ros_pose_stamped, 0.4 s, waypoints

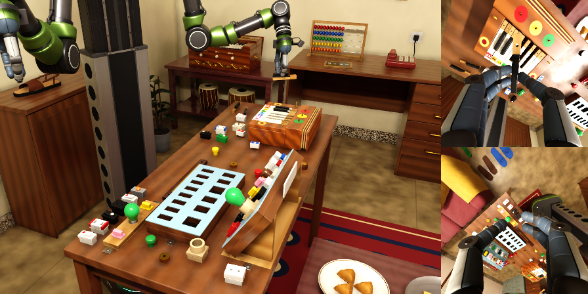R 423 -520 1270, -1 0 -100, -99 17 1, 24, tips 0 -21 145, 12 20 147, -12 20 147. L 386 471 1071, -2 2 -100, 82 -57 -3, 6, tips 0 13 145, 12 -11 146, -12 -11 147. Base. Camera 1355 -752 1511, -66 60 -45, 67 74 0
right_pose: {position: {x: 0.4234, y: -0.5203, z: 1.2698}, orientation: {x: 0.643, y: -0.765, z: -0.002, w: 0.002}}
right_gripper: {position: 0.0238}
right_thumb: {thumb_x: 0.0000, thumb_y: -0.0210, thumb_z: 0.1454}
right_index: {index_x: 0.0115, index_y: 0.0199, index_z: 0.1468}
right_middle: {middle_x: -0.0115, middle_y: 0.0199, middle_z: 0.1468}
left_pose: {position: {x: 0.3861, y: 0.4715, z: 1.0706}, orientation: {x: -0.886, y: -0.463, z: 0.003, w: 0.014}}
left_gripper: {position: 0.0065}
left_thumb: {thumb_x: 0.0000, thumb_y: 0.0125, thumb_z: 0.1451}
left_index: {index_x: 0.0115, index_y: -0.0115, index_z: 0.1461}
left_middle: {middle_x: -0.0115, middle_y: -0.0106, middle_z: 0.1467}
base: {forward: 0.0000, left: 0.0000, turn_left: 0.000}

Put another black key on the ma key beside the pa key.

right_pose: {position: {x: 0.4235, y: -0.5203, z: 1.2698}, orientation: {x: 0.643, y: -0.766, z: -0.002, w: 0.003}}
right_gripper: {position: 0.0237}
right_thumb: {thumb_x: 0.0000, thumb_y: -0.0213, thumb_z: 0.1455}
right_index: {index_x: 0.0115, index_y: 0.0202, index_z: 0.1469}
right_middle: {middle_x: -0.0115, middle_y: 0.0202, middle_z: 0.1469}
left_pose: {position: {x: 0.3857, y: 0.4718, z: 0.9636}, orientation: {x: -0.973, y: -0.228, z: 0.006, w: 0.021}}
left_gripper: {position: 0.0000}
left_thumb: {thumb_x: 0.0000, thumb_y: 0.0027, thumb_z: 0.1408}
left_index: {index_x: 0.0115, index_y: -0.0042, index_z: 0.1432}
left_middle: {middle_x: -0.0115, middle_y: -0.0022, middle_z: 0.1435}
base: {forward: -0.0003, left: 0.0003, turn_left: 0.000}
